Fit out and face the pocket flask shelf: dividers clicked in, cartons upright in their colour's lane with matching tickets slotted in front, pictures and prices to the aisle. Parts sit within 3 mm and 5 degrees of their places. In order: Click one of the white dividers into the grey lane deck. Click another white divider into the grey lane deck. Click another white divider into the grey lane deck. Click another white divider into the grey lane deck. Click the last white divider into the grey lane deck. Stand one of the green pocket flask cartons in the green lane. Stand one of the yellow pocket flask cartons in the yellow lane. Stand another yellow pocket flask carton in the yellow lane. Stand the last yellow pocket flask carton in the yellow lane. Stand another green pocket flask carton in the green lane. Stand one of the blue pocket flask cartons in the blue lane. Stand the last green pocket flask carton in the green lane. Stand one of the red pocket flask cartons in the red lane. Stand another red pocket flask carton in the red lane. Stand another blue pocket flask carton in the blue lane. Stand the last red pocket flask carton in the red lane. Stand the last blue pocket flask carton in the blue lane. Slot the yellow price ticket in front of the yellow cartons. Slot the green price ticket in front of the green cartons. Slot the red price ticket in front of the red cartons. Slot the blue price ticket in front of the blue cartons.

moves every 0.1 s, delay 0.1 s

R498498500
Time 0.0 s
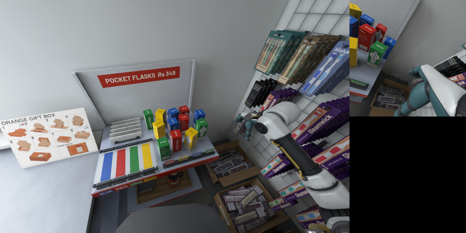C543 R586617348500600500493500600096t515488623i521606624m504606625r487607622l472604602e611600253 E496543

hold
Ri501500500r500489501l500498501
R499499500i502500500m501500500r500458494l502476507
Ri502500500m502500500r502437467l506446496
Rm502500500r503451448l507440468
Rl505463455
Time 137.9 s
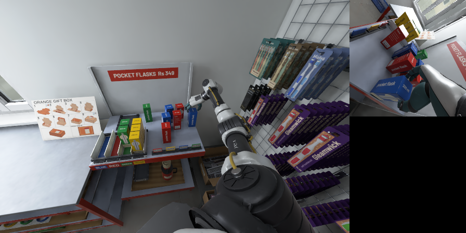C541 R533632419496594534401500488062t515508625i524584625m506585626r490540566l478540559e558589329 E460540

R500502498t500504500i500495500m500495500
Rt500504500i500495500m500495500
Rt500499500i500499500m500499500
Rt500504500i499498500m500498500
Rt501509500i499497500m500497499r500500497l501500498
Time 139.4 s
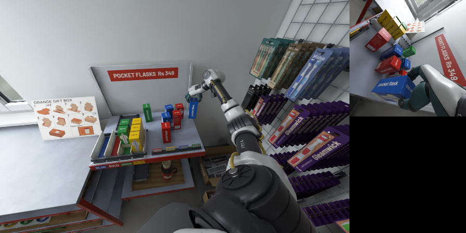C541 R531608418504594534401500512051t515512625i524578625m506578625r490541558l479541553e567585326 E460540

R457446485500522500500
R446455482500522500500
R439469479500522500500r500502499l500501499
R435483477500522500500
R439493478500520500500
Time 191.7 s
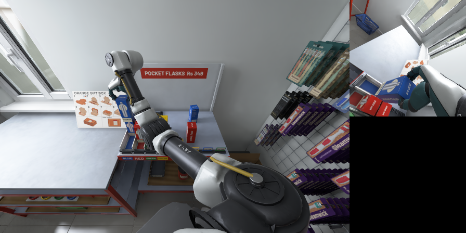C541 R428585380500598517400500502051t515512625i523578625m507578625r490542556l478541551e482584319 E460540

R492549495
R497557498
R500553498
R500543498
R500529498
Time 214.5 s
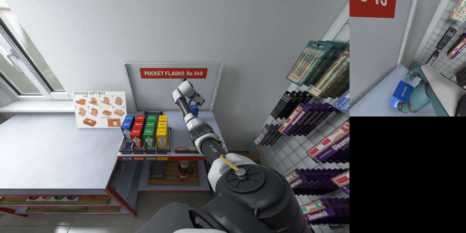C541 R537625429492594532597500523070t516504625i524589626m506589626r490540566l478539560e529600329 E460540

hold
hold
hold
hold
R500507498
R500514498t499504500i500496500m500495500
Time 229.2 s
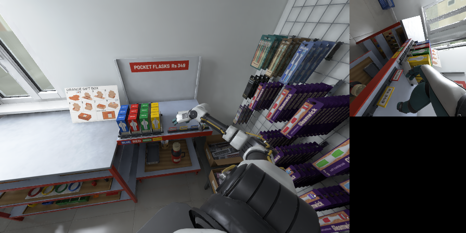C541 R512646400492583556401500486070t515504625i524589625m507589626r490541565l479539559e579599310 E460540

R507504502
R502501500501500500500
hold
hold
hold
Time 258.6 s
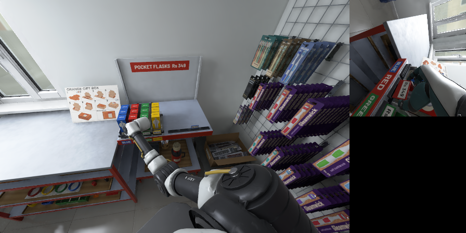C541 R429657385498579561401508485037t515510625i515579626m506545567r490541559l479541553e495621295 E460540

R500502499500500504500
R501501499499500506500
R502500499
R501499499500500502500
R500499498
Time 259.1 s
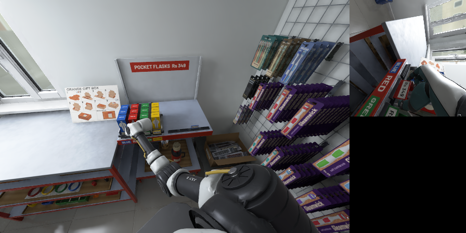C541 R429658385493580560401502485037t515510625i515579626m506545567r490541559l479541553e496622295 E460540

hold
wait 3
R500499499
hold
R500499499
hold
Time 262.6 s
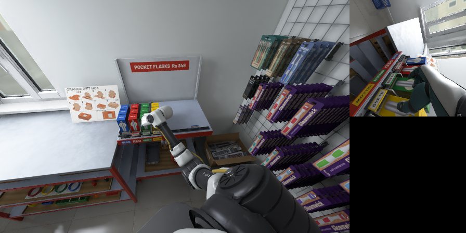C541 R461640388493583555401501486047t515505625i515589626m506544574r490540566l479539559e521626302 E460540

R571500510
R572504511
R571508511
R571511512502501500500
R570513514504501500500
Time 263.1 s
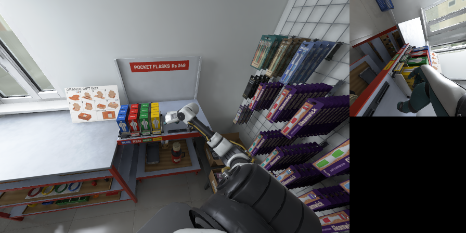C541 R497642394493584553401501486047t515505625i515589626m506544574r490540566l479539559e564613309 E460540

R567514514506500501500
R563514514508500501500
R557513514509500502500
R549511513509500502500
R538509510509500501500
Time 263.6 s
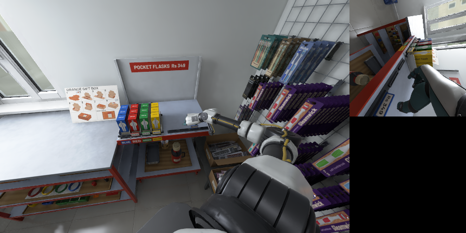C541 R528650402491577563401500486047t515505625i515589626m506544574r490540566l479539559e589585309 E460540

R524508506507500501500
R512505502505500501500
hold
R500499499
hold
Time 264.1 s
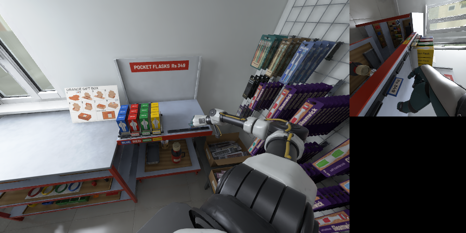C541 R538653405490571570401500486047t515505625i515589626m506544574r490540566l479539559e591578310 E460540

hold
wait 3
R498497499
hold
hold
hold
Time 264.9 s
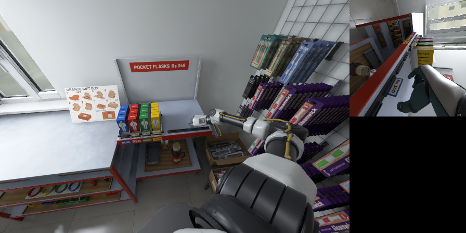C541 R537653405490571570401500486047t515505625i515589626m506544574r490540566l479539559e591578310 E460540

R499506498
R499514498t500503500i500498500
R498516498501500500500
R498513499t500503500i500498500
R499509499t500503500i500498500
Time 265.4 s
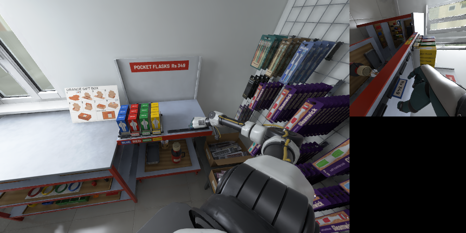C541 R537657404490571570401500486044t515506625i515588626m506544574r490540566l479539559e590585308 E460540

R499506499t500503500i500497500
Rt500503500
Rt500503500i500498500
Rt500503500i500497500
Rt500503500
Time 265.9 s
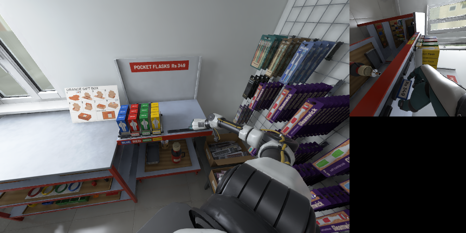C541 R537661404490570570401500486038t515510625i515585626m506544574r490540566l479539559e588590307 E460540

Rt500503500i500497500
Rt500500499i500500499
Rt501504500i501496500m500500498r500500499l500501499
Rm500500497r500500497l501500497
Rt500506500i500494500m500500497l501500497
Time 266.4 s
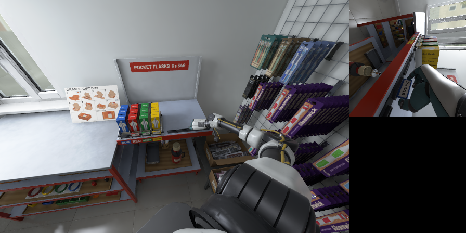C541 R537661404490570570401500486036t515512624i515583626m506544573r490540565l479539559e588589307 E460540

Rm500500497r500500497
Rm500500497r500500497l500500498
R499494499m500500497
R499487499m500500497r499501498l500501498
R498479499
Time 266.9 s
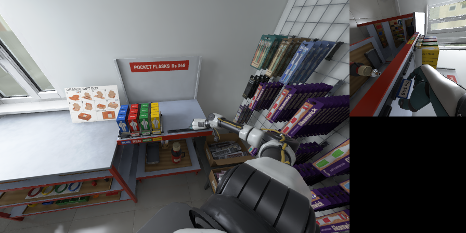C541 R537660404490570570401500486035t515513625i515582626m506544568r491540561l479539555e589589307 E460540

R495473498
R487476496
R476484492
R467490489
R463492488
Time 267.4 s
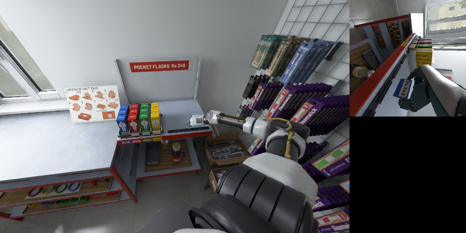C541 R531650402490571570401500486035t515513625i515582626m506544567r490541560l479540554e591577310 E460540

R460493488
R458494488
R455494488
R445493486
R435493484
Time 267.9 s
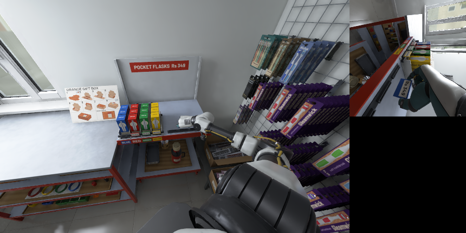C541 R511648397490571570401500486035t515513625i515582626m506544567r490541560l479540554e586597304 E460540

R429493484
R428494485
R428494486
R428495486
R428495487
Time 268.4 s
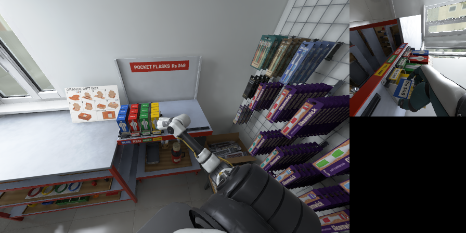C541 R476645390490570570401500486035t515513625i515582626m506544567r490541560l479540554e551626298 E460540

R428495488
R428494489
R429494490
R429494491
R433494492
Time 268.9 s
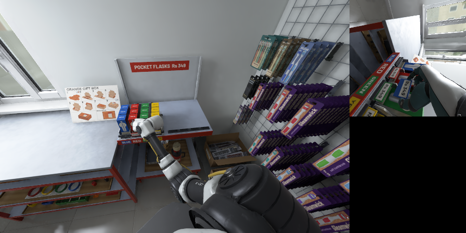C541 R440643385490571570401500486035t515513625i515582626m506544567r490541560l479540554e509629291 E460540

R440494493
R447495494
R459495496
R472497497
R486503498
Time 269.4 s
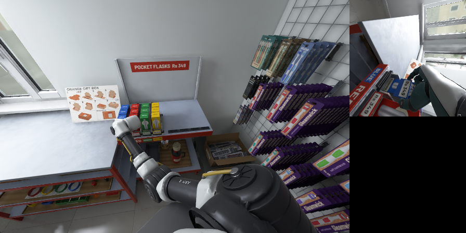C541 R414642383491571570401500486035t515513625i515582626m506544567r490541560l479540554e487619290 E460540

R495511498501500500500
R499523498
R500530498500500500500
R500527499
R500517499
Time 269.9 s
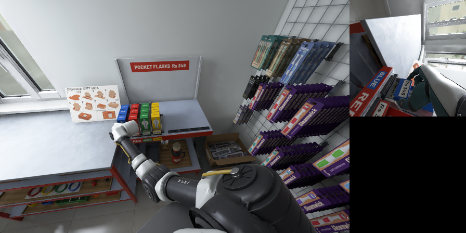C541 R412652383491570570401501487035t515513625i515582626m506544567r490541560l479540554e485618290 E460540

hold
R501501498
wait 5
R500498499
hold
hold
R499501499499500495500
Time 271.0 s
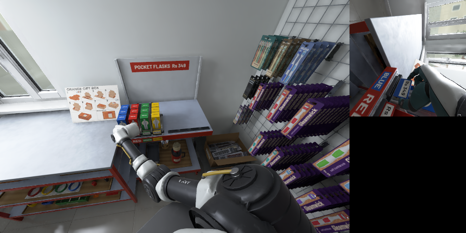C541 R412655383491570570401500486035t515513625i515582626m506544567r490541560l479540554e486618290 E460540

R497504499499500491500
R496504499499500493500
R498503499
R499502499
R499501498500500501500
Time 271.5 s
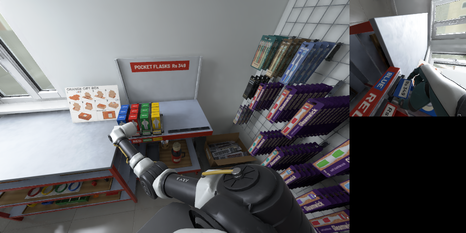C541 R411657383497572569401508486035t515513625i515582626m506544567r490541560l479540554e483615292 E460540

R500501498500500504500
R501502499500500506500t499505499i501494499r500501499
R502501499
hold
hold
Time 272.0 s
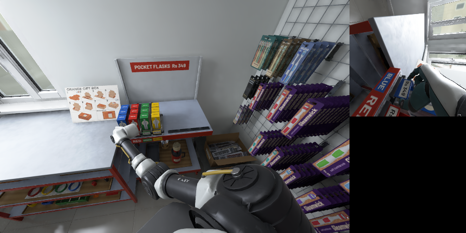C541 R411659383493572569401503486035t514512624i515581625m506544567r490541559l479540554e485616291 E460540

hold
R500500499498500502500
R500503500497501503500
R500503500
R500502499499501501500t500505500i500497500
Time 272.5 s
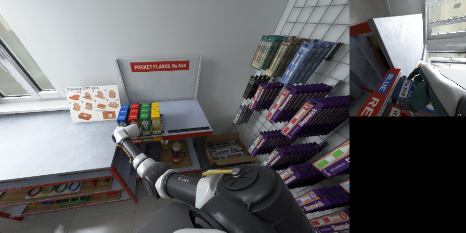C541 R411660383491573567401500487035t514512624i515581625m506544567r490542559l479540554e485616292 E460540

Rt500502500i500499500
R500499498t500499500i500501500
Rt500497500i500503500
hold
hold
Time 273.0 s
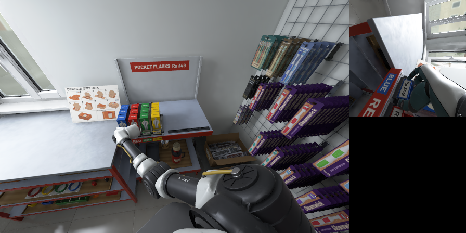C541 R411661383491574567401499488038t514510624i515584625m506544567r490542559l479540554e485616292 E460540

Rt501499500m500500503r500500502l500500502
Rm500500505
Rm500500506
Rr500500502l500500502
Rm500500503
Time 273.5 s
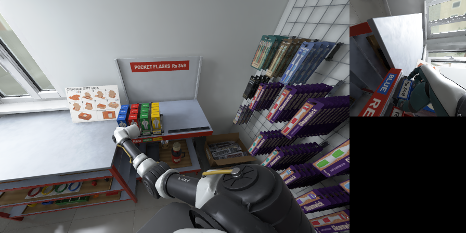C541 R411661383491574567401499488040t515509624i515585625m506544572r490542561l478540556e485616292 E460540

Rr500500502l500500502
Rr500500502
Rr500500502
Rl501500501
Rr500499501
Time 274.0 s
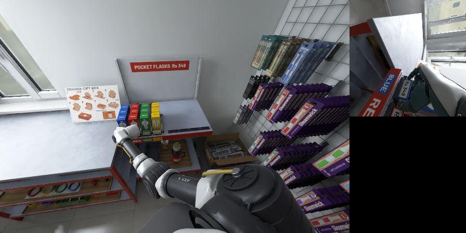C541 R411661383491574567401499488040t515509624i515585625m506544574r490541564l478540558e485616292 E460540

R500495499r500499501
R500488499500499500500l500499501
R502477496500496500500
R506464492500491499500r500500501
R513456484500486499500t500490500i500509500
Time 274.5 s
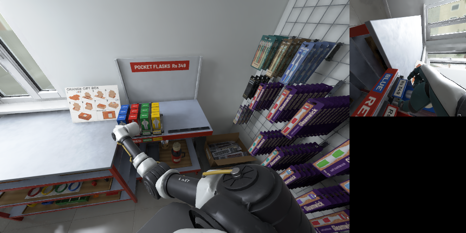C541 R412655382489574567401499484040t515509624i515585625m506544574r490540566l478539560e486617292 E460540

R521452474500481499500
R528460465500478500500i500507500
R531471460500477500500
R529484461499479500500
R525492466499483500500
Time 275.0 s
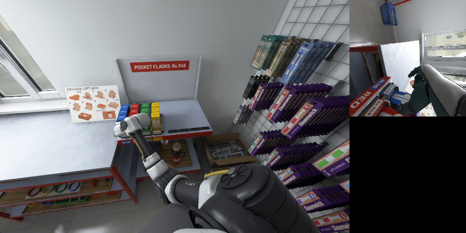C541 R423637368468573560412500452054t515499624i515594625m506544574r490540566l478539560e495624289 E460540

R519497474500488500500
R513499481
R507500488499497499500
hold
hold
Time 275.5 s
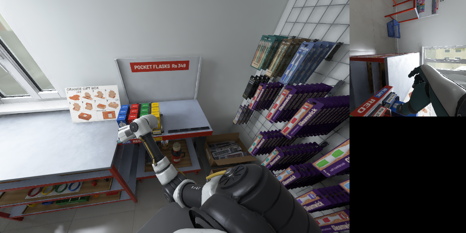C541 R430636358460574554420500440055t515499624i515594625m506544574r490540566l478539560e503629286 E460540

hold
hold
hold
hold
hold
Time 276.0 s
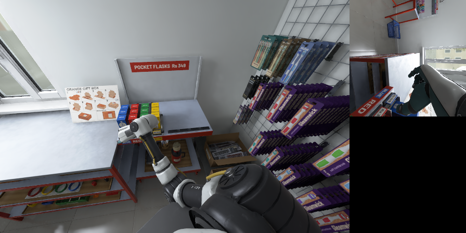C541 R430636358460574554420500440055t515499624i515594625m506544574r490540566l478539560e503629287 E460540

hold
hold
hold
hold
hold
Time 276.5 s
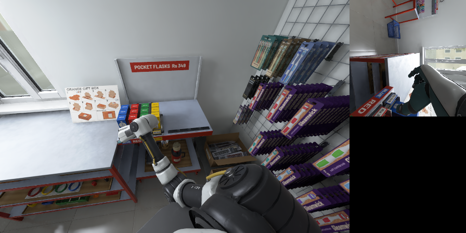C541 R430636358460574554420500440055t515499624i515594625m506544574r490540566l478539560e503629287 E460540

hold
hold
hold
hold
hold
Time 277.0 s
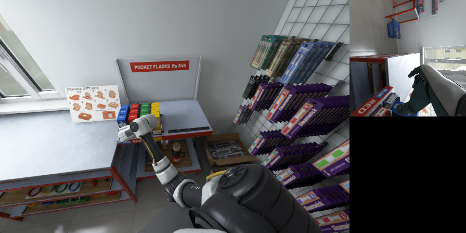C541 R430636358460574554420500440055t515499624i515594625m506544574r490540566l478539560e503629287 E460540

done
